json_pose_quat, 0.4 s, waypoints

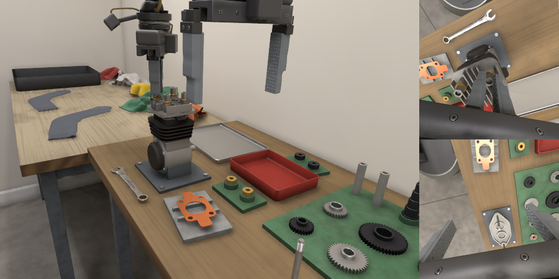R 442 -299 267, 0 0 -100, 100 6 0, 110. L 454 19 201, 0 0 -100, 56 83 0, 12. Base. Camera 235 -590 339, 47 80 -37, 87 -49 3
{"right": {"position": [0.442, -0.299, 0.267], "rotation": [0.000, -0.685, -0.728, -0.002], "gripper": 0.110}, "left": {"position": [0.454, 0.019, 0.201], "rotation": [0.000, 0.291, 0.957, 0.000], "gripper": 0.012}, "base": [0.000, 0.000, 0.000]}

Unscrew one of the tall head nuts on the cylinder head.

{"right": {"position": [0.442, -0.298, 0.266], "rotation": [-0.001, -0.683, -0.730, -0.001]}, "left": {"position": [0.454, 0.020, 0.200], "gripper": 0.027}}
